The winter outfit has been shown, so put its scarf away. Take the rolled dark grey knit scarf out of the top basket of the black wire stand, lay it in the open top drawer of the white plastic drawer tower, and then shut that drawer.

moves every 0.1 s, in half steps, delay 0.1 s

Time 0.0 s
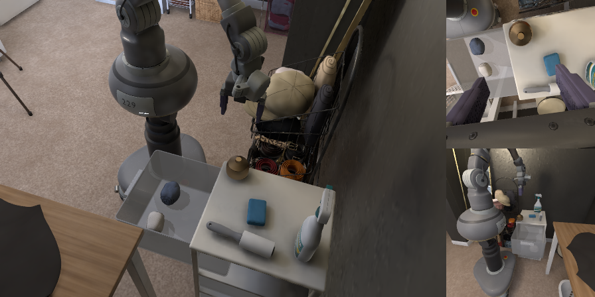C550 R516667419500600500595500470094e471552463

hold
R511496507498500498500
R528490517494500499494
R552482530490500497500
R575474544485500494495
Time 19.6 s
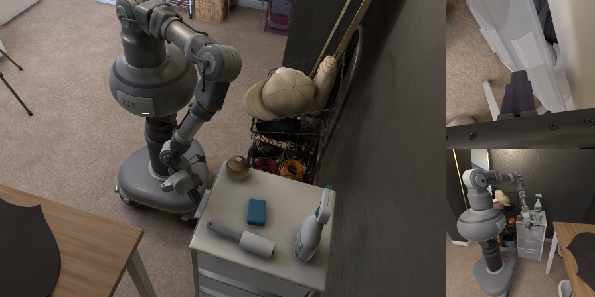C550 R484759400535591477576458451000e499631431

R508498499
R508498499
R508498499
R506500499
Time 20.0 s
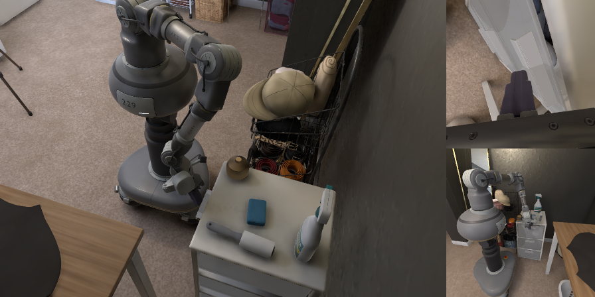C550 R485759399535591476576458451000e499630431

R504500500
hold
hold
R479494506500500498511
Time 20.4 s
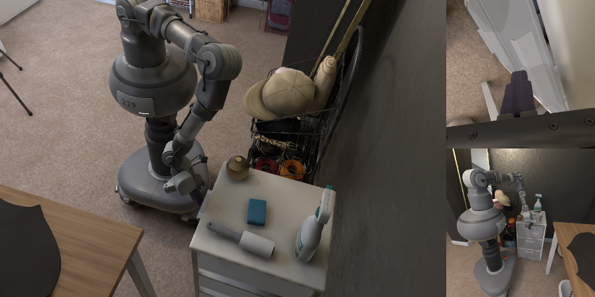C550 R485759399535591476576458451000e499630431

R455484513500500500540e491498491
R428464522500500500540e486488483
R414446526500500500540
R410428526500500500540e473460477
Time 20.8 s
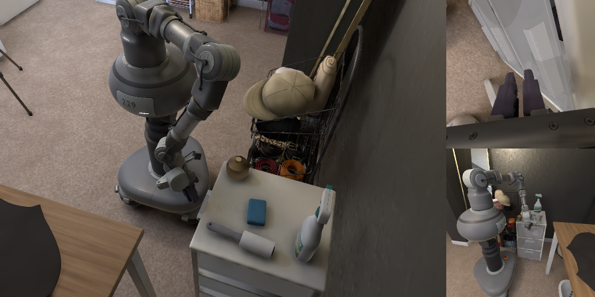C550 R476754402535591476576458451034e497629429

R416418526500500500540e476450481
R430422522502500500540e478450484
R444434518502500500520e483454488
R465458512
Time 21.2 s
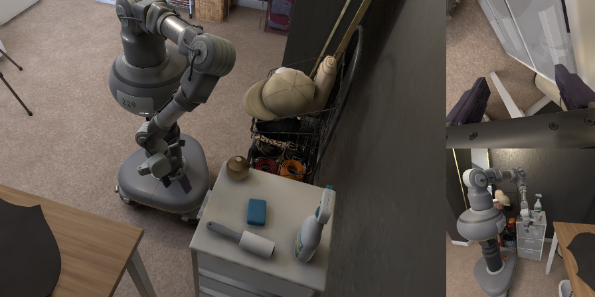C550 R464742406535591476576458451093e494621427

R481478506
hold
hold
hold
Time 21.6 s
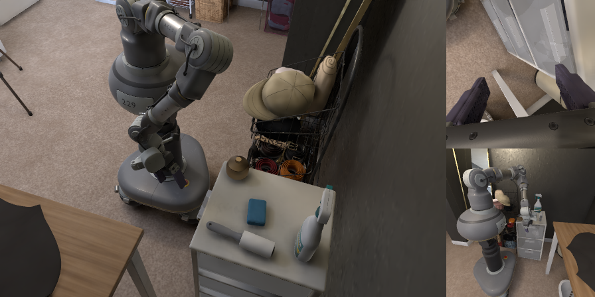C550 R462739407535591477576458451093e492619426

hold
hold
hold
hold
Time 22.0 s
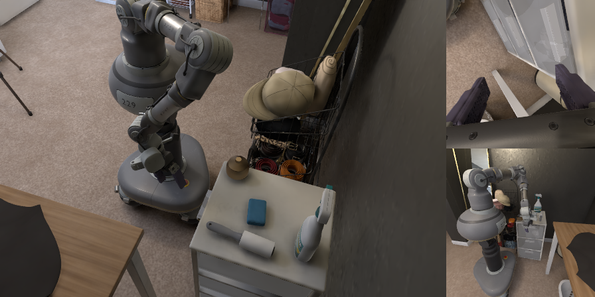C550 R462739407535591477576458451093e492619426

hold
hold
hold
hold
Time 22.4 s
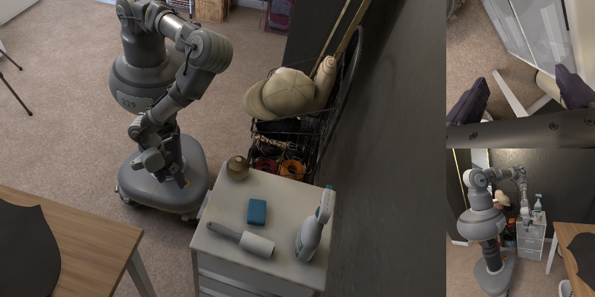C550 R462739407535591477576458451093e492619426

done
